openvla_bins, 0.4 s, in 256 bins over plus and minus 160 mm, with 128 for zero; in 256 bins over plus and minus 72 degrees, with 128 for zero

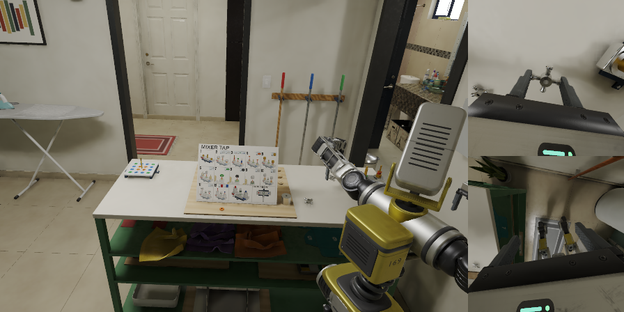R 869 223 1113, -3 90 44, 35 42 -83, 110. L 561 122 1725, -3 90 44, 99 -3 13, 55. Base. Camera 927, 3 -90 -44

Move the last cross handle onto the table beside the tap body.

128 128 128 128 128 128 255 129 128 128 128 128 128 109 174 129 133
